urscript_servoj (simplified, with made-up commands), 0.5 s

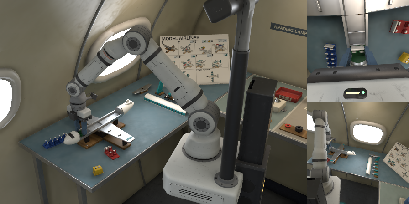R joints -5 37 99 0 43 112, 614 44 90, 0 0 -100, -96 29 0, 35. Torso joints 540. Base. Camera -248 1312 1080, 32 -81 -49, -93 -37 0
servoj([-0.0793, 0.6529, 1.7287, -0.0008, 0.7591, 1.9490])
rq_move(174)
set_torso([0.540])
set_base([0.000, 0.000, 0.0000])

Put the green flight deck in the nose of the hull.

servoj([-0.0789, 0.6539, 1.7277, -0.0009, 0.7592, 1.9491])
rq_move(144)
